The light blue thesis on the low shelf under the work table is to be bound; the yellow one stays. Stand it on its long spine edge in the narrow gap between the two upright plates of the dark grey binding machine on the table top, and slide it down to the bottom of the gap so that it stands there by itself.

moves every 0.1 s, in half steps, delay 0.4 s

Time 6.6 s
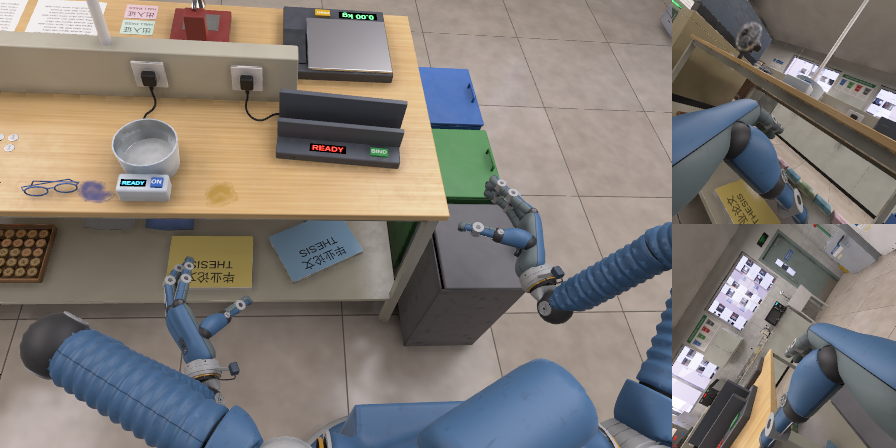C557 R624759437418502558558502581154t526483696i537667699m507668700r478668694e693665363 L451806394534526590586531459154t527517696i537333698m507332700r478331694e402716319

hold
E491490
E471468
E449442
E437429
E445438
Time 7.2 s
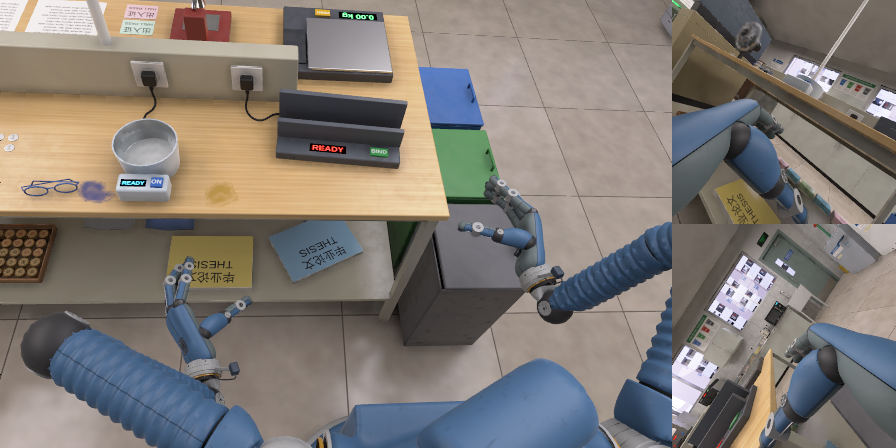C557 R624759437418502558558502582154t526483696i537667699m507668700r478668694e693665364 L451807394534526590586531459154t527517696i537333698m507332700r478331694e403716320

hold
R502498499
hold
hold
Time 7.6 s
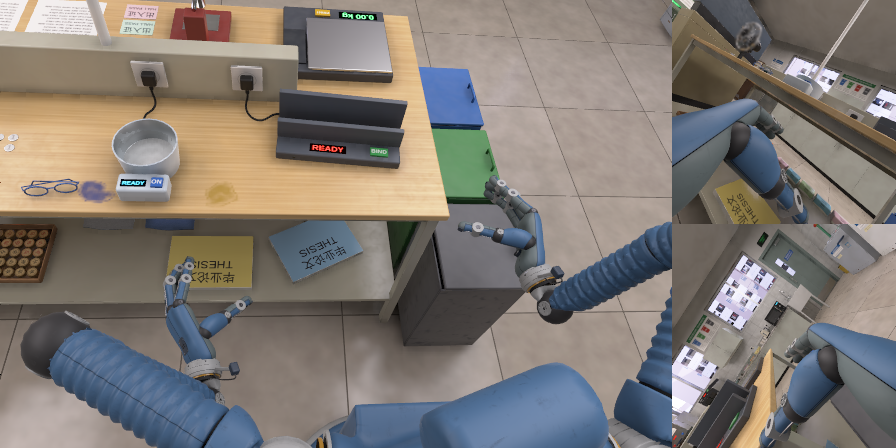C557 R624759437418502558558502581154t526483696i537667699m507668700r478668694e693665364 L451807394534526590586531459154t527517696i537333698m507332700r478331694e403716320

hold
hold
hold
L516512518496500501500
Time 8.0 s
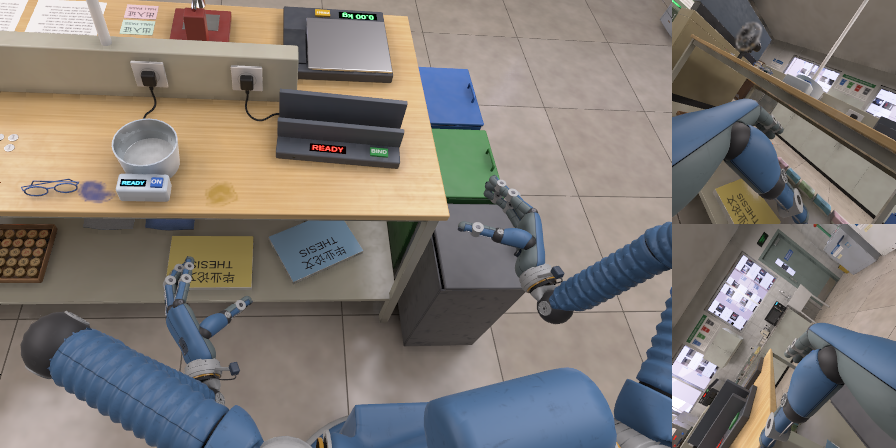C557 R624759437418502558558502582154t526483696i537667699m507668700r478668694e693665364 L451807394534526590586531459154t527517696i537333698m507332700r478331694e403716320

L532530538491498504500
L552550566486498505500
L563562581485498505500
L569568590485498503500
L569570592487498503500
L569572592
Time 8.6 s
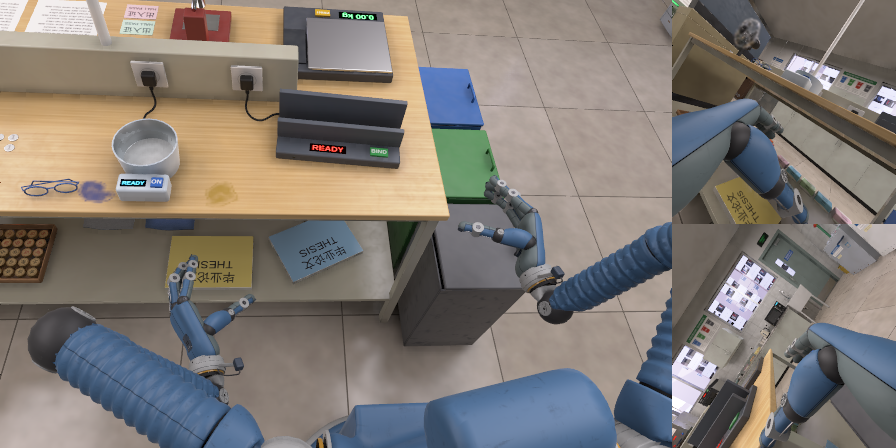C557 R624759437419502558558502581154t526483696i537667699m507668700r478668694e693665364 L454810398534528590585531458154t527517696i537333698m507332700r478331694e404717323

L567572592493500503500
L566572594493500503500
L566572596
L564570595491498502500
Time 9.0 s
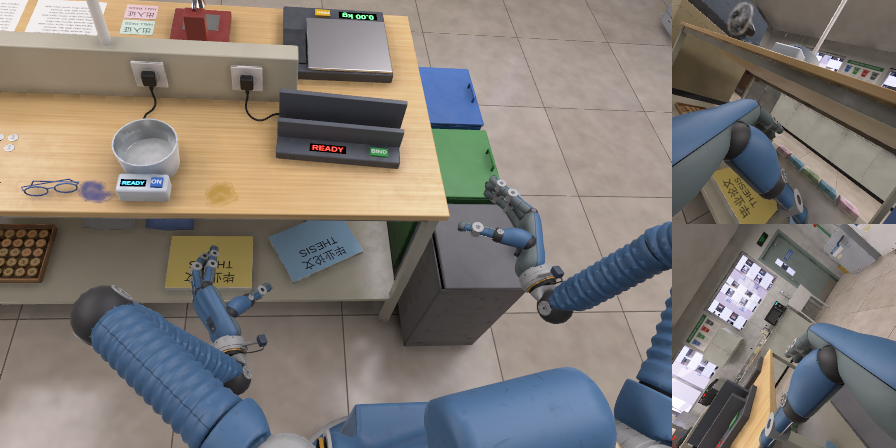C557 R624759437419502558558502581154t526483696i537667699m507668700r478668694e693665364 L465823414532535588586529457154t527517696i537333698m507332700r478331694e415725337

L564568595491498502500
L561566597487500501500
L561566597484502500500
L561566599475502500500
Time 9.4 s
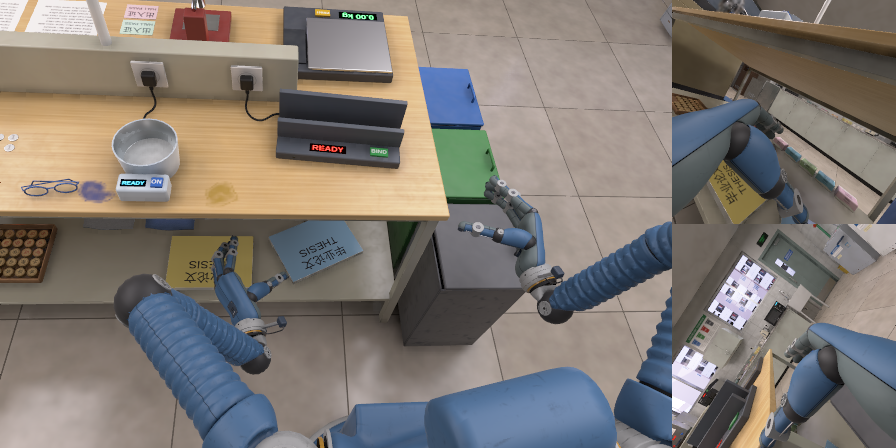C557 R625759437419502558558502581154t526483696i537667699m507668700r478668694e693665364 L476836430532536587585529456154t527517696i537333698m507332700r478331694e428735348

L560566601469504501500
L558564602463506499500
L554562603459510499500e556488534
L552564603458514496500e553490529
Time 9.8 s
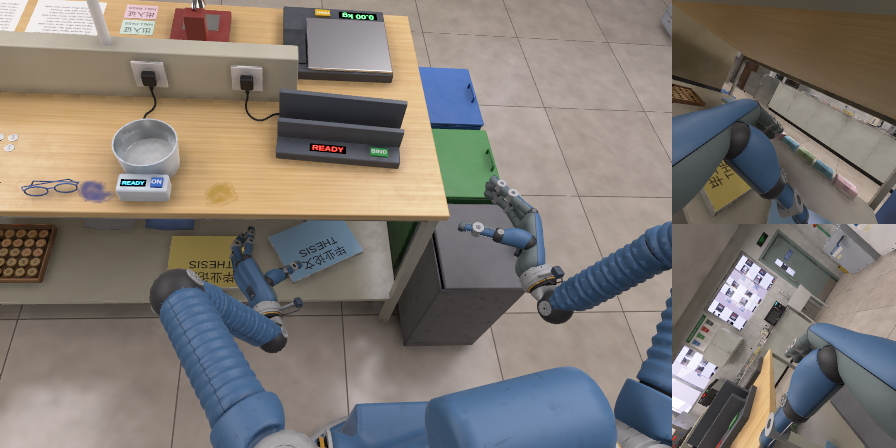C557 R625759437419502558558502581154t526483696i537667699m507668700r478668694e693664363 L487849447534541585585526454154t527517696i537333698m507332700r478331694e442743356

L550564602460518495500
L545562595467522492500
L536556583475522492500
L524542563485520492500
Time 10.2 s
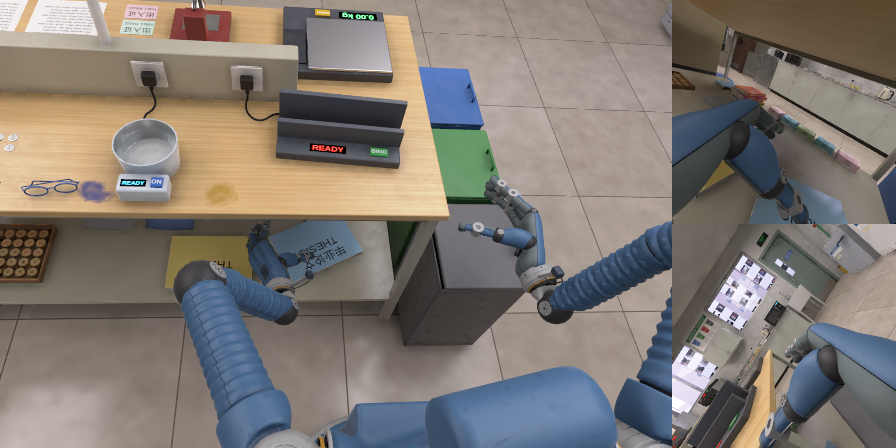C557 R625759437419502558558502581154t526483696i537667699m507668700r478668694e693664363 L497862464539555574583514446154t527517696i537333698m507332700r478331694e453744362

L516528545493514494500
L505514524
L500504508500500500500
hold
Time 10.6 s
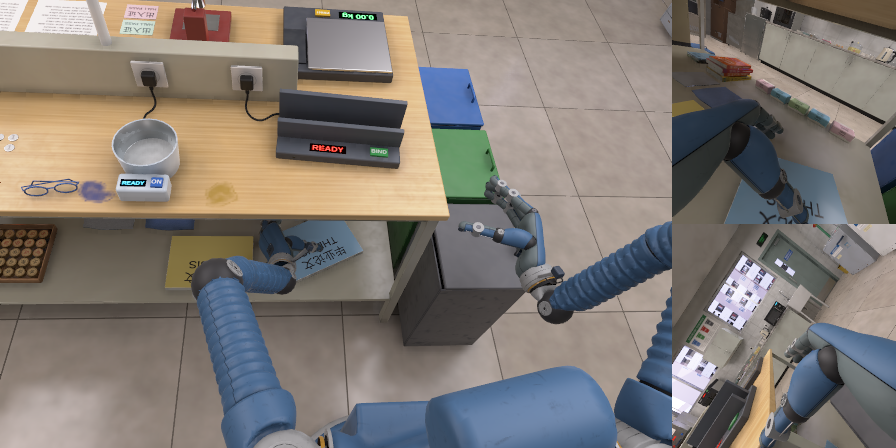C557 R625759437419502558558502581154t526483696i537667699m507668700r478668694e693664363 L506875480552564556574498433154t527517696i537333698m507332700r478331694e461746365

hold
hold
hold
L498496500
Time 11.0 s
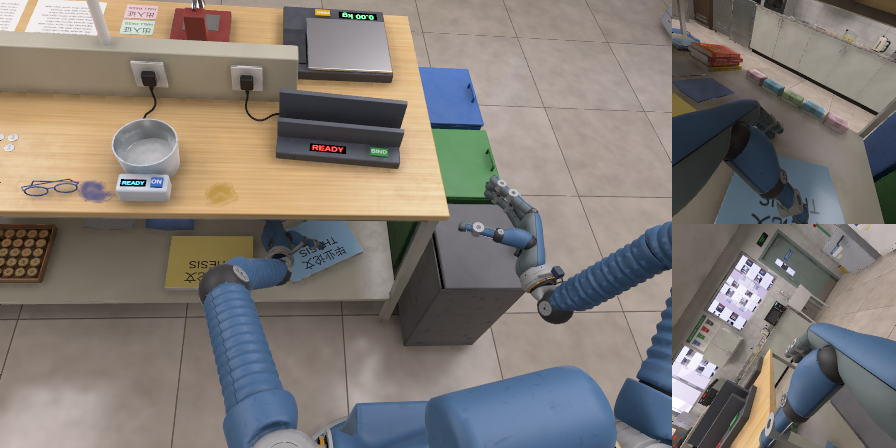C557 R625759437419502558558502581154t526483696i537667699m507668700r478668694e693664363 L508878484557564552571494429154t527517696i537333698m507332700r478331694e464751364

L496496499
L494496499
hold
L496496499
hold
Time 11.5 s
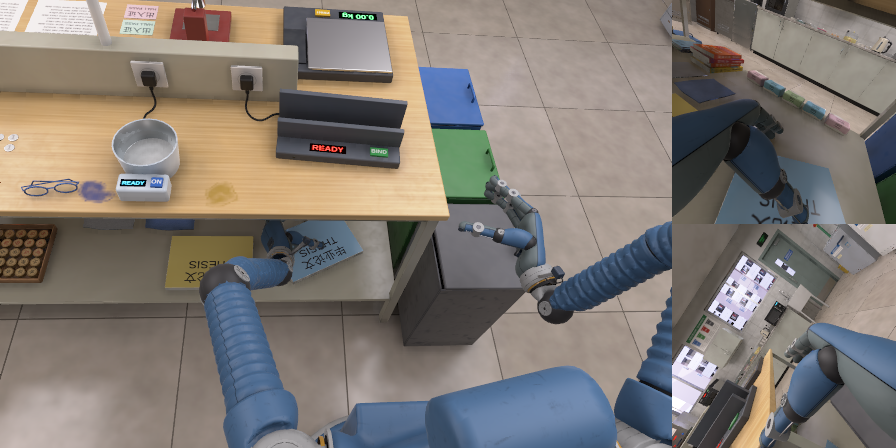C557 R625759437418502558558502581154t526483696i537667699m507668700r478668694e693665363 L508878484556564552571495430154t527517696i537333698m507332700r478331694e465751365

hold
L503512523
L506530545
L507552547
L506564528
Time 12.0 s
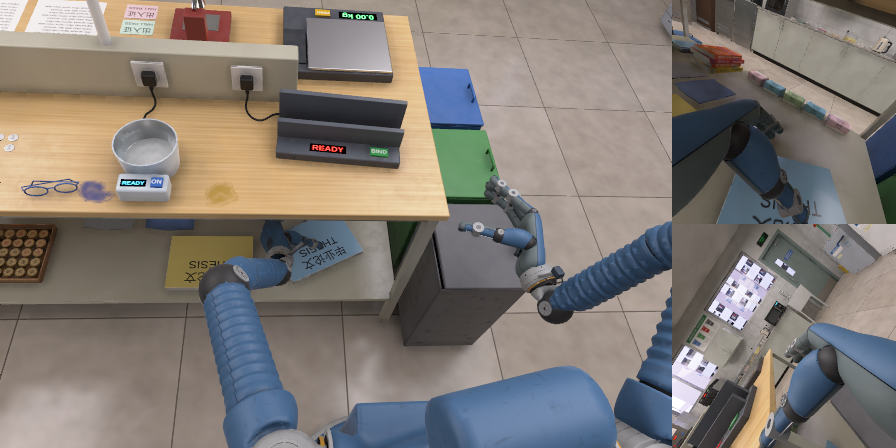C557 R625759437418502558558502581154t526483696i537667699m507668700r478668694e693665363 L507878484556564552571495430154t527517696i537333698m507332700r478331694e464751364

L506560501501492502500
L510548484503488503500
L517528463503484503500
L519514447501482502500
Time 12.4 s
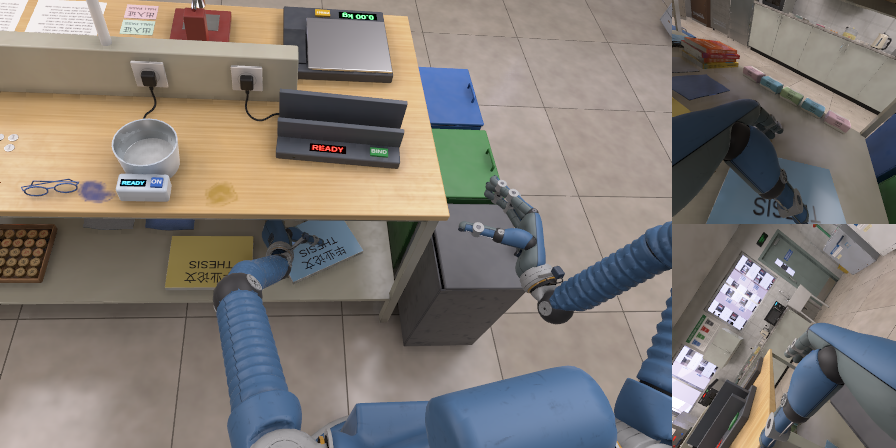C557 R625759437419502558558502581154t526483696i537667699m507668700r478668694e693664363 L508884491558564551570493429154t527517696i537333698m507332700r478331694e471759363

L516504440500482502500
L513502446498484501500
L509500463
Lr499503501
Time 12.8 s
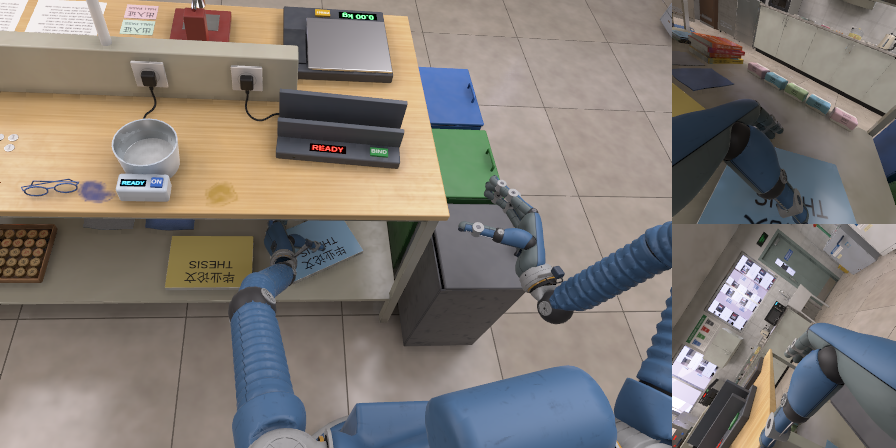C557 R625759437418502558558502581154t526483696i537667699m507668700r478668694e693664363 L510892489554564554574495433154t527517696i537333698m507332700r478331694e479769360

hold
hold
Lr499504501
L504498499
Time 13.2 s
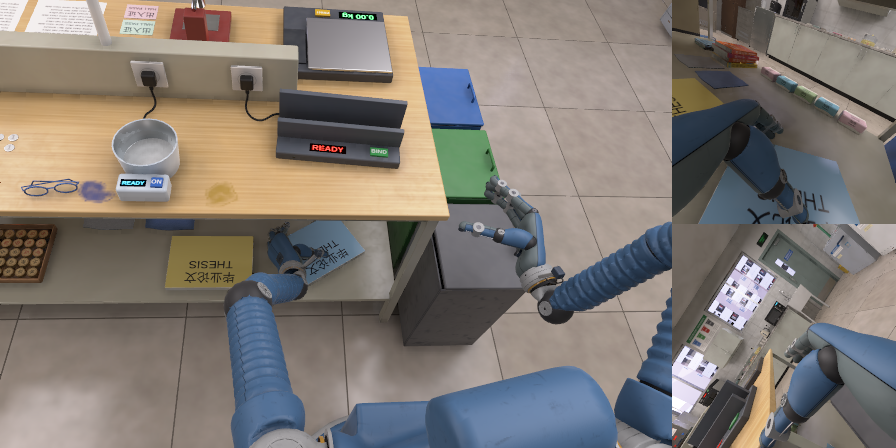C557 R625759437418502558558502582154t526483696i537667699m507668700r478668694e693665363 L511892481548565559580496440154t527517696i537333698m507332700r478329693e477765362

L514498511500506498500
L527498527500512498500r499504501
L543496537500518498500
L552494539500520500500
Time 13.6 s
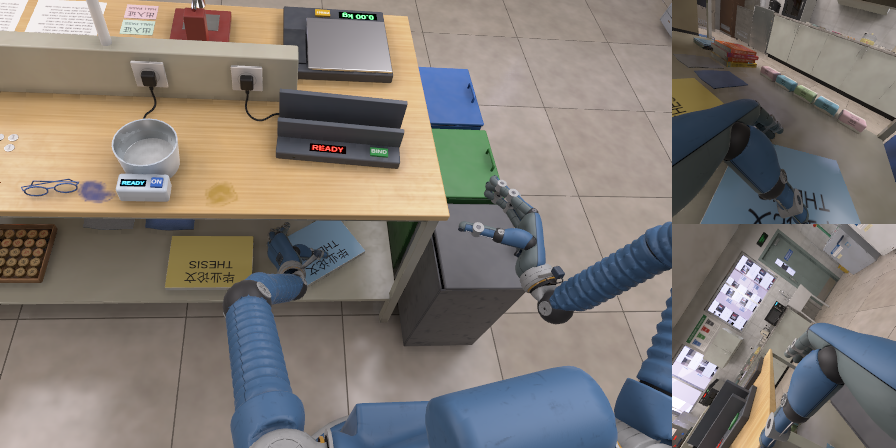C557 R625759437418502558558502582154t526483696i537667699m507668700r478668694e693665363 L511892481549565559579496439154t527517696i537333698m507332700r478330693e476765362

L558494534500516500500
L561494531500512500500
L555496511r500500501
L553496486r500499500
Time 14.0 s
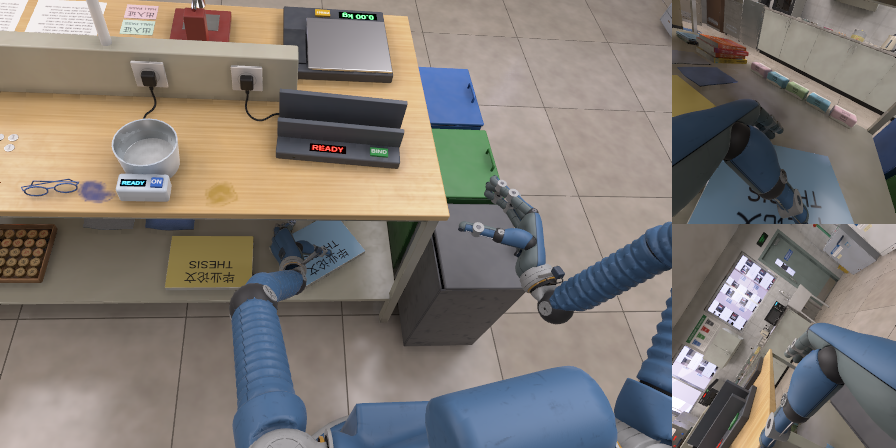C557 R625759437419502558558502581154t526483696i537667699m507668700r478668694e693665363 L517893486554564554574495433154t527517696i537333698m507332700r478333694e480767361

L547496460502496500500
L545496447500494498500
L537496447500492498500
L531496456499494498500r501503501
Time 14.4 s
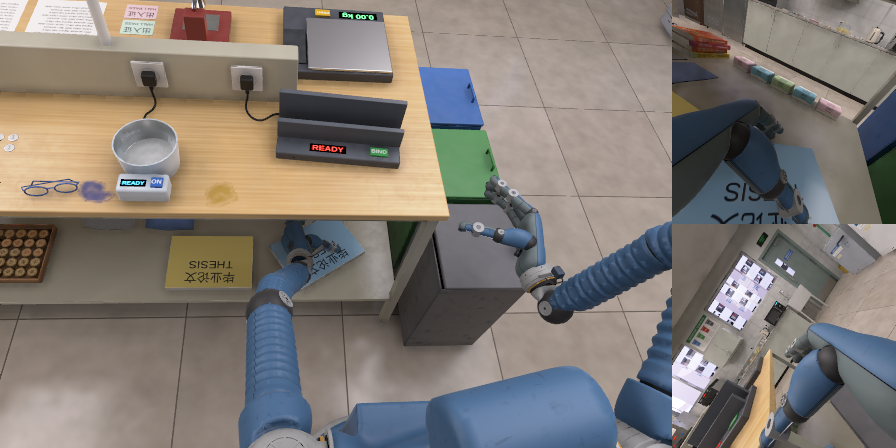C557 R625759437419502558558502581154t526483696i537667699m507668700r478668694e693664363 L526893490558565550568495427154t527518696i537333698m507332700r478332694e489772360

L521496472
hold
hold
hold
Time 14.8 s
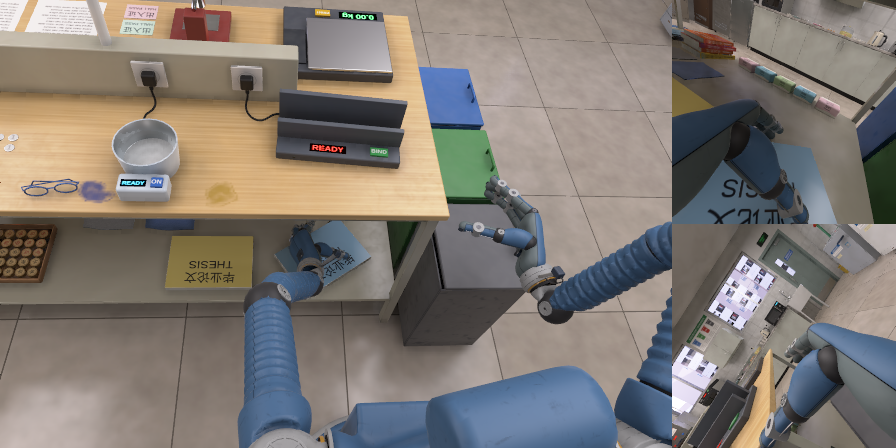C557 R625759437418502558558502582154t526483696i537667699m507668700r478668694e693665363 L533893482555564553572496431154t527518696i537333698m507332700r477330694e488767362

L505496514500508498500r500503500
L512496528500514498500
L527496541500520500500
L539494542500520500500
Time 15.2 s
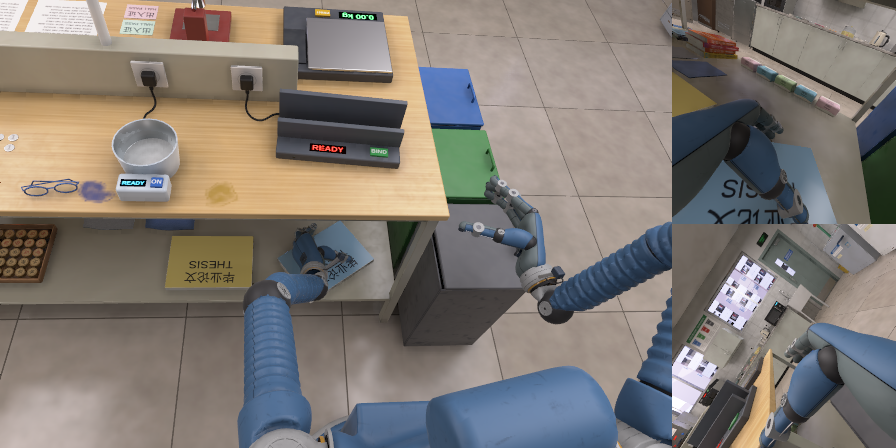C557 R625759437418502558558502582154t526483696i537667699m507668700r478668694e693665363 L535893480555565553572495431154t527518696i537333698m507332700r478331694e487766363

L546494533500518500500r499499500
L543494518502512500500
L531494499r499499500
L525496483502498500500r500499500
